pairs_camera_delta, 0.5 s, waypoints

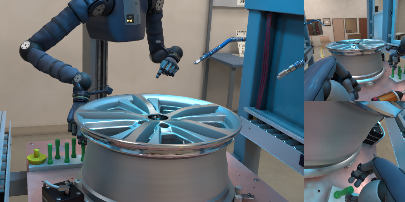R -252 143 1479, -5 96 27, 6 27 -96, 20, tips 15 30 124, 24 65 125, 6 65 125, -10 40 66, -21 39 60. L 30 -113 1829, -55 78 -31, -29 17 94, 0, tips 21 -44 80, 17 -47 124, 6 -44 74, -10 -40 66, -22 -39 60. Base. Camera 648, 5 -96 -27

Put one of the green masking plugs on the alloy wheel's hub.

R: position x=-1 y=+12 z=+3 rotation rx=-0.1 ry=-0.2 rz=-0.1 grip=-16 thumb thumb_x=+0 thumb_y=+8 thumb_z=+0 index index_x=+0 index_y=-10 index_z=+0 middle middle_x=+0 middle_y=-8 middle_z=+0 ring ring_x=+0 ring_y=+0 ring_z=+0 little little_x=+1 little_y=+0 little_z=-1 | L: position x=+0 y=+0 z=-1 thumb thumb_x=+0 thumb_y=+0 thumb_z=+0 index index_x=+0 index_y=-1 index_z=+0 middle middle_x=+0 middle_y=+0 middle_z=+0 ring ring_x=+0 ring_y=+0 ring_z=+0 little little_x=+0 little_y=+0 little_z=+1 | base forward=+0 left=+0 turn_left=+0.0
